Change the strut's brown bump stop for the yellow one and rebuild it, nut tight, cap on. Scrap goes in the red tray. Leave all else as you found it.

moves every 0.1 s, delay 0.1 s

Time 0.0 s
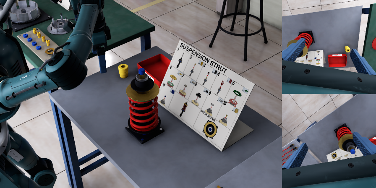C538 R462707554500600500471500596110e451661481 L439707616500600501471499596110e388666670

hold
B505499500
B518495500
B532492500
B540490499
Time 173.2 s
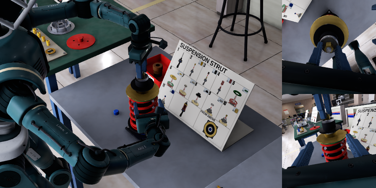C538 R500756559484500599599500516080e462724456 L496745588500600500470500405031e442698641

L500500500500446500500e501500500
L500500500500445500500
L500500500501445499500
L500500500501446499500e501499500
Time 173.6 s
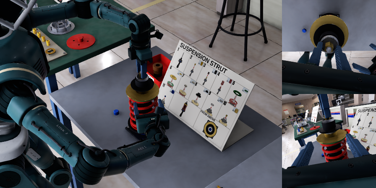C538 R500757559484500599599500516080e462724455 L496745588500600500548500412031e442699641

L500500500500446500500
L500500500500446500500
L500500500500445499500e500500501
L500500500501446499500
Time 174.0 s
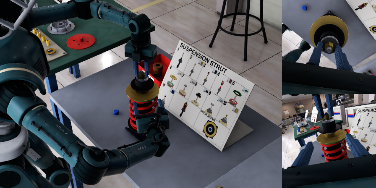C538 R500757559484500599599500516080e462724455 L496745588500600500596500473031e442699641

L500500500500446500500
L500500500500446500500e501500500
L500500500500446500500
L500500500501446499500
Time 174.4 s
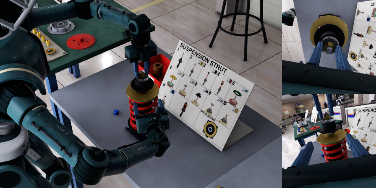C538 R500757559484500599599500516080e462724455 L496745588500600500586500551031e442699641

L500500500501445499500e501499500
L500500500500446499500
L500500500500446499500
L500500500500446500500
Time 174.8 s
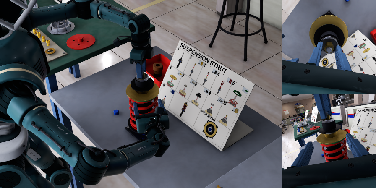C538 R500756559484500599599500516080e462724455 L496745588501600500522500597031e442699641

L500500499500446500500e500499500
L500500500500446500500
L500500500500446499500
L500500500500446499500
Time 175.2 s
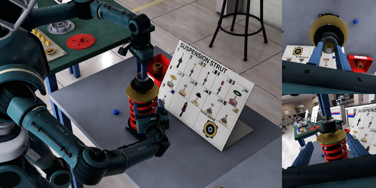C538 R500757559484500599599500516080e462724455 L496745588500600500445500584031e442699640

L500500500500446499500e500498501
L500500500501446500500
L500500500500458500500
L500500500500479500500
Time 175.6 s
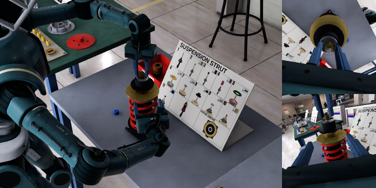C538 R500756559484500599599500516080e462724455 L496745588500600500402500521031e442699641

hold
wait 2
L500500500500500500478
hold
hold
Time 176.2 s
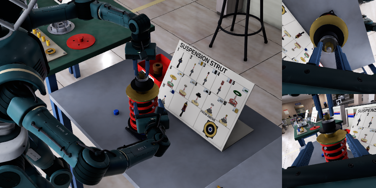C538 R500757559484500599599500516080e462724455 L496745588500600500401500510030e442700640

hold
hold
hold
L500500500500512500500
L500500500500533500500
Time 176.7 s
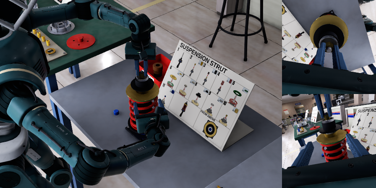C538 R500757559484500599599500516080e462724455 L496745588500600500401500510018e442700640

L500500500500549500500
L500500500499554501500
L500500500499554501500e500496501
L500500500500554501500
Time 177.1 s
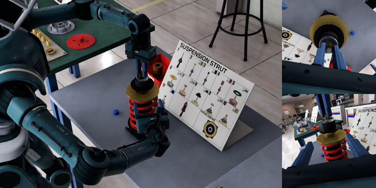C538 R500757559484500599599500516080e462724455 L496745588500600500425500567018e442700641

L500500500500554501500
L500500500500554501500
L500500500500554501500
L500500500500554501500e501497500
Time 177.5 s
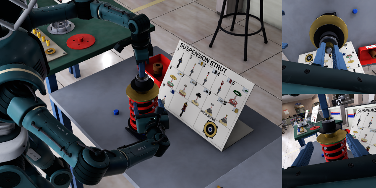C538 R500757559484500599599500516080e462724455 L496745588501600500496500600018e442700641

L500500500500554501500
L500500500500554501500
L500500500500554501500
L500500500500554501500
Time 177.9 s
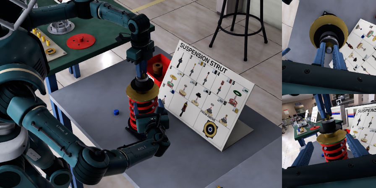C538 R500756559484500599599500516080e462724455 L496745588501600500569500572018e442699641

L500500499500554501500e500498500
L500500499500555501500
L500500500500555501500
L500500500500555501500
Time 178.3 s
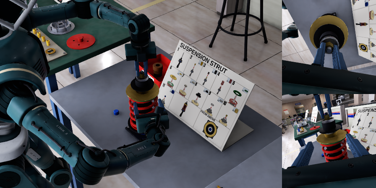C538 R500756559484500599599500516080e462724455 L496745588501600500600499500018e442699641

L500500500500554501500e501498499
L500500500500554501500
L500500500500554501500
L500500500500554501500e502499499
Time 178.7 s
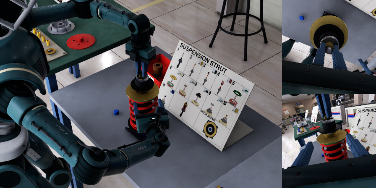C538 R500756559484500599599500516080e462724455 L496745588501600500569499428018e442699641

L500500500500554501500
L500500500500554501500
L500500500500554501500e502498498
L500500500500555501500
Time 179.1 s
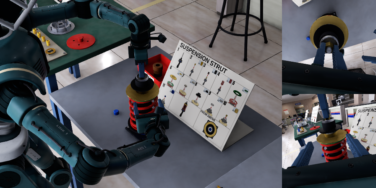C538 R500757559484500599599500516080e462724455 L496746588501600499496500400018e442699641

L500500500500543501500
L500500500500521501500
hold
hold
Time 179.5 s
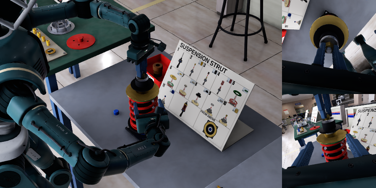C538 R500757559484500599599500516080e462724455 L496746588501600500442500419018e442699641

L500500500501500500513
hold
hold
hold
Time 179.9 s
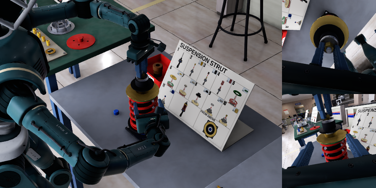C538 R500757559484500599599500516080e462724455 L496746588501600500441501419028e442699641

L499500500500496500500
L500500500500478500500
L500500500500458500500e501499500
L500500499500448500500
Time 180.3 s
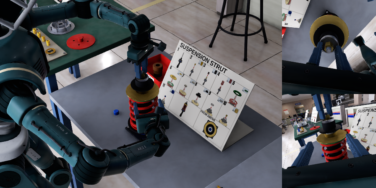C538 R500757559484500599599500516080e462724455 L496746588501600500452501412031e442699641

L500500500500445499500
L500500500500445499500e500500501
L500500500500446500500
L500500500501446500500
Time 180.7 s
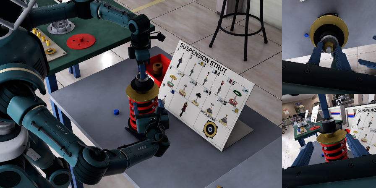C538 R500757559484500599599500516080e462724455 L496746588501600500530500404031e442699641

L500500500501446500500e501499500
L500500500500446499500
L500500500500446499500
L500500500500446500500e501500500
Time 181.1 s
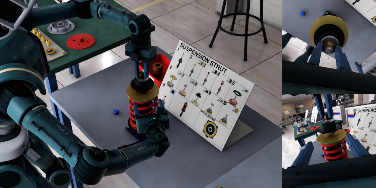C538 R500757559484500599599500516080e462724455 L496746588500600500589500455031e442699641

L500500500501446500500
L500500500501446499500
L500500500500446499500e500500501
L500500500500446500500
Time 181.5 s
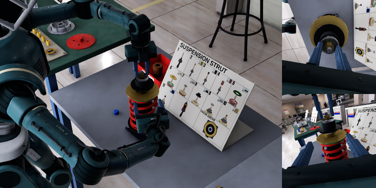C538 R500757559484500599599500516080e462724455 L496746588500600500594499533031e442699641

L500500500500446500500
L500500500500446499500
L500500500501446499500e501499499
L500500500500446500500
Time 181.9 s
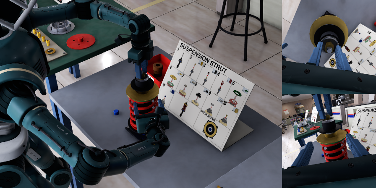C538 R500757559484500599599500516080e462724455 L496746588501600500542500591031e442700641

L500500500500445500500
L500501500500446500500e500501500
L500500500500446499500
L500500500501446499500
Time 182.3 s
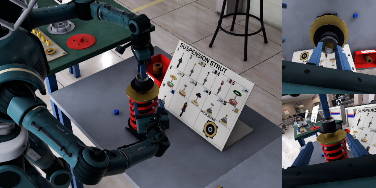C538 R500756559484500599599500516080e462724455 L496746588500600500463500593031e442700640

L499500500501446500500e500498500
L500500500500446499500
L500500500500449499500
L500500500500468500500
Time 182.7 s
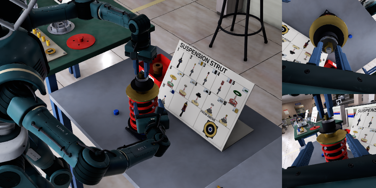C538 R500757559484500599599500516080e462724455 L496746588500600500408500538031e442700641

L500500500500489500500
hold
L500500500500500500500
L500500500500500500478
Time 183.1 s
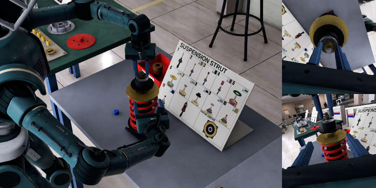C538 R500757559484500599599500516080e462724455 L496746588500600500401500511031e442700641

hold
hold
hold
L500500500500504500500
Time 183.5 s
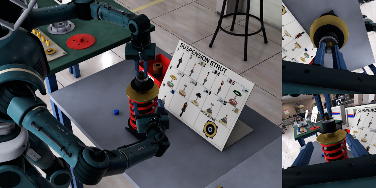C538 R500757559484500599599500516080e462724455 L496746588500600500401500510019e442700641

L500500500500522500500
L500500500500542501500
L500500500500552501500e500497500
L500500500500554501500
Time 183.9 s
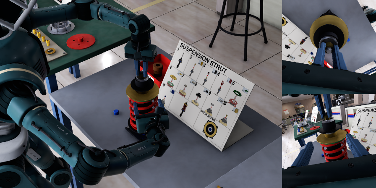C538 R500757559484500599599500516080e462724455 L496746588500600500409500541018e442701640

L500500500500554501500
L500500500500554501500
L500500500500555501500e500496501
L500500500500555502500
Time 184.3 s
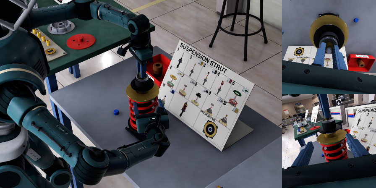C538 R500756559484500599599500516080e462724455 L496746588501600500466500594018e442700641

L500500500500555502500
L500500500500554501500
L500500499500554501500
L500500499500554501500e501497499
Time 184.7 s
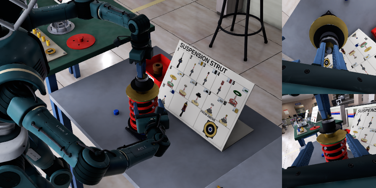C538 R500757559484500599599500516080e462724455 L496746588501600500545500589018e442700641

L500500499500554501500
L500500499500555501500
L500500499500555501500
L500500499499554501500
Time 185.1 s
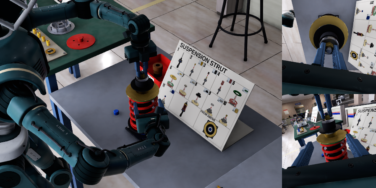C538 R500756559484500599599500516080e462724455 L496746588501600500596499529018e442699641

L500500499499554501500e501498500
L500500499500554501500
L499500499500554501500
L499500499500554502500
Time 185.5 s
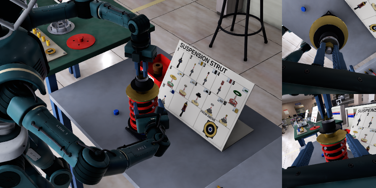C538 R500756559484500599599500516080e462724455 L496746588501600500588499452018e442699641

L499500499500554502500e501498499
L499500499500555501500
L499500499500554501500
L499500499500554501500
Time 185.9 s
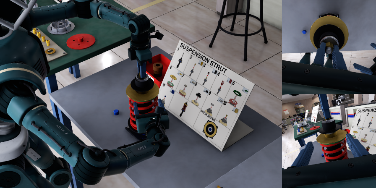C538 R500756559484500599599500516080e462724455 L496746588501600500526500403018e442699641

L499500499500554501500e501498500
L499500500500551502500
L499500500500532501500
L499500500500512501500
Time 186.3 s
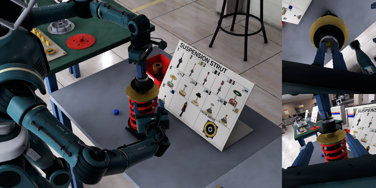C538 R500756559484500599599500516080e462724455 L496746588501600500450500413018e442698641

hold
hold
L499500500500499501513
hold
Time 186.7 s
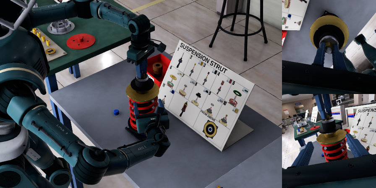C538 R500757559484500599599500516080e462724455 L496746588501600500441500419018e442699641

L500500500500500500500
hold
L500500500500496500500
L500500500500477500500
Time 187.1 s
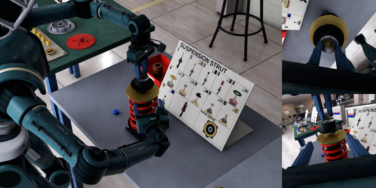C538 R500757559484500599599500516080e462724455 L496746588500600500441500419031e442699641

L500500500501458500500
L500500500501448500500e501498500
L500500500500446499500
L500499500500445499500
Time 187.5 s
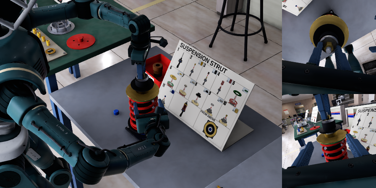C538 R500757559484500599599500516080e462724455 L496746588500600500489500401031e442699641

L500500500500445500500e501500500
L500500500501446500500
L500500500501446499500
L500500500500446499500
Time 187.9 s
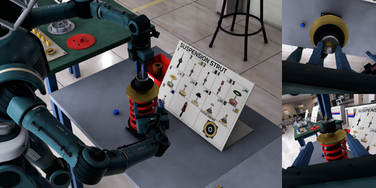C538 R500757559484500599599500516080e462724455 L496746588500600500564500423031e442699641

L500500501500446500500e500499501
L500500500500445500500
L500500500501446499500
L500500500501446500500
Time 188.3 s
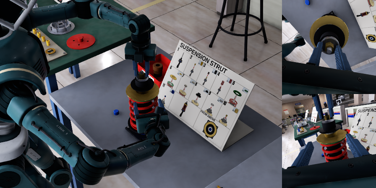C538 R500757559484500599599500516080e462724455 L496746588500600500600500493031e442699641

L500500500500446500500e500500500
L500500500500445499500
L500500500500446499500
L500500500500446500500e500500500
